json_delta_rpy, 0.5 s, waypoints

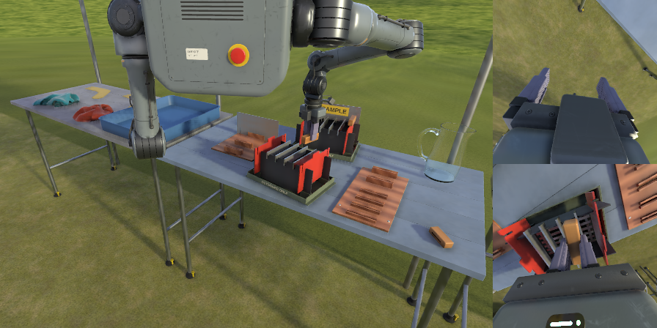R 387 -252 1105, 0 -1 -100, -67 -74 1, 22. L 321 418 1043, 0 0 -100, 0 -100 0, 94. Base. Camera -778 -194 1592, 87 15 -48, 17 -98 0

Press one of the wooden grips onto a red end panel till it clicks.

{"right": {"position": {"x": 41.2, "y": 115.0, "z": -1.1}, "rotation": {"roll": 0.1, "pitch": -0.2, "yaw": 6.7}, "grip": 0.00}, "left": {"position": {"x": -0.2, "y": 0.1, "z": 0.1}, "rotation": {"roll": -0.1, "pitch": 0.0, "yaw": 0.0}}, "base": {"forward": 0.1, "left": 0.1, "turn_left": 0.0}}
